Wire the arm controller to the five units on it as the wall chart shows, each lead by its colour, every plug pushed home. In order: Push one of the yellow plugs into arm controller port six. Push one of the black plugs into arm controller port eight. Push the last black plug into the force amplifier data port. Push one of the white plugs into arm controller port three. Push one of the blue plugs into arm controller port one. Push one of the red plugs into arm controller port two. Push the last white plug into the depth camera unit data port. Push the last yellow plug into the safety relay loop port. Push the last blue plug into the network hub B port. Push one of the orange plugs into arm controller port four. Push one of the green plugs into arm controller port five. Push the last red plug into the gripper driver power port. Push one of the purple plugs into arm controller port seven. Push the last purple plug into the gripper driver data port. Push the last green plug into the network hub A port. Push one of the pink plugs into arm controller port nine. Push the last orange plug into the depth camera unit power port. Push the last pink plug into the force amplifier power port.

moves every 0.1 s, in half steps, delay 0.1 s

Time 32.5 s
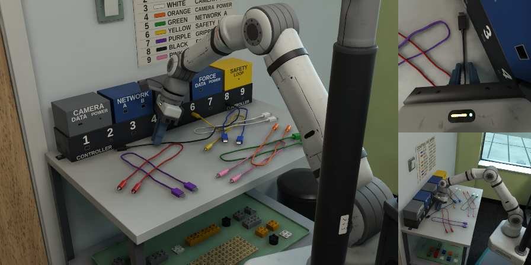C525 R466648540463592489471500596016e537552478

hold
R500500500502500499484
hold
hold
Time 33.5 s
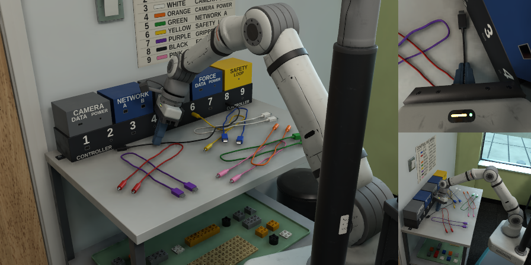C525 R466648540463592489471499596002e537552478

R513494502
R521490502
R528490502
R529492499
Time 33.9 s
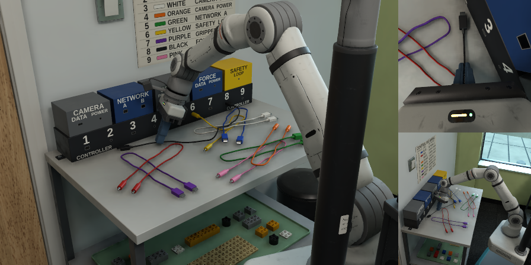C525 R470647540463592490471499596002e539551478

R529498499
R537500499500502500500
R548500499500504500500
R550498499500504500500
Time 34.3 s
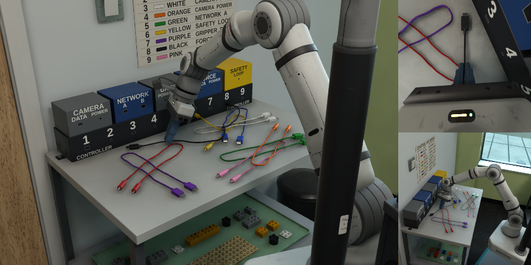C525 R477646540463592490472499596002e543549476

R542500499500504500500
R531502499
R519500500
hold
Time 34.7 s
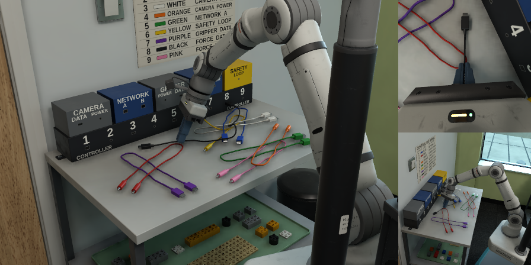C525 R485647540463592491474499596002e547546475

R504500501
hold
hold
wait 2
R500498500500500500514
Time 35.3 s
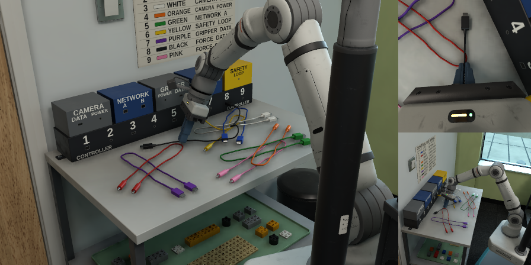C525 R486647540463592491474499596002e548546475

hold
hold
hold
R500498500
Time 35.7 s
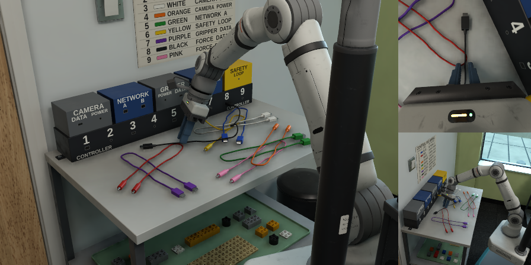C525 R486646540463592491474499596016e548546475

R500488500
R500476500500500500512
R497460499
R493452498
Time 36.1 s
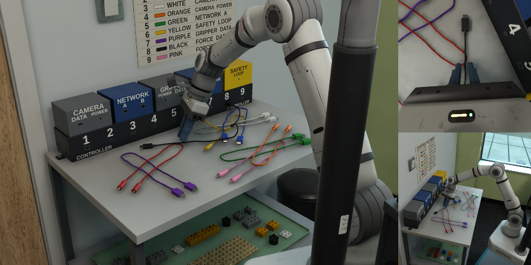C525 R486644540463592491474499596016e548545474

R477456495499502503500
R457470491499504503500
R431488486499506504500
R413498484497506505500
